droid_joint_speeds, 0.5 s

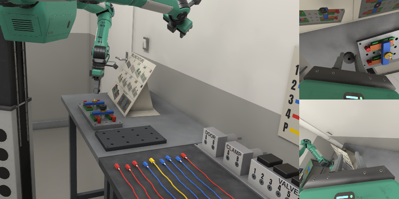R joints 94 32 -99 90 -35 39 -28, 630 42 449, -3 87 -48, 83 -25 -51, 40. L joints 41 79 -108 136 31 -55 83, 192 329 78, -5 -7 -100, 12 -99 6, 34. Torso joints 916. Base. Camera 727 -1286 549, -14 95 -29, 98 16 6

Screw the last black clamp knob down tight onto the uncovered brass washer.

[0.00, 0.00, 0.00, 0.00, 0.00, 0.00, 0.00, 0.64, -0.04, -0.65, 0.33, 0.00, 0.23, -0.51, 1.24, 0.78, -0.002, 0.000, 0.000, 0.000]
